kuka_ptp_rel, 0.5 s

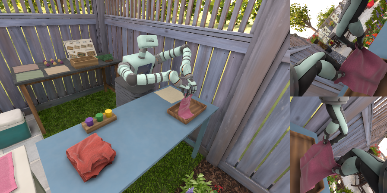R joints 102 51 -69 90 84 -62 49, 665 -46 205, 22 5 -97, 79 57 21, 0, tips 14 33 105, 19 44 106, 3 40 104. L joints 132 47 -113 92 80 -47 89, 665 42 205, 23 -5 -97, -94 26 -23, 0, tips 12 -32 105, 19 -44 106, 5 -43 106. Torso joints 142. Base. Camera 1116 -936 775, -60 60 -53, 68 73 4

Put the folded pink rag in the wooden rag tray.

R: PTP_REL {A1 -2.04, A2 1.93, A3 -1.03, A4 5.83, A5 1.65, A6 -1.68, A7 4.13}
L: PTP_REL {A1 -0.82, A2 0.71, A3 -0.38, A4 5.37, A5 0.96, A6 -1.57, A7 3.42}
